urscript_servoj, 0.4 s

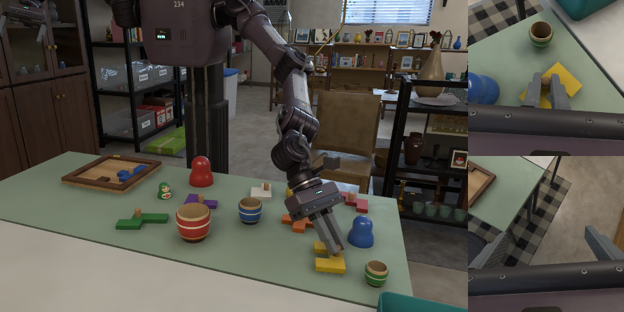R joints 76 141 -62 121 -56 40 -125, 303 -510 391, 64 22 -73, 54 -81 23, 110. L joints 36 48 -37 47 -19 -43 -89, 617 634 34, 39 57 -72, 82 -57 -1, 13. Torso joints 770. Base. Camera 1236 663 446, -87 -34 -36, -37 93 0
servoj([1.3184, 2.4579, -1.0809, 2.1061, -0.9847, 0.6911, -2.1769]) # right
rq_move(0) # right
servoj([0.6359, 0.8304, -0.6412, 0.8242, -0.3283, -0.7540, -1.5554]) # left
rq_move(226) # left
set_torso([0.770])
set_base([0.000, 0.000, 0.0000])

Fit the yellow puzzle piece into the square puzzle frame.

servoj([0.6268, 0.8819, -0.5929, 0.9211, -0.4096, -0.8105, -1.5200]) # left
rq_move(255) # left
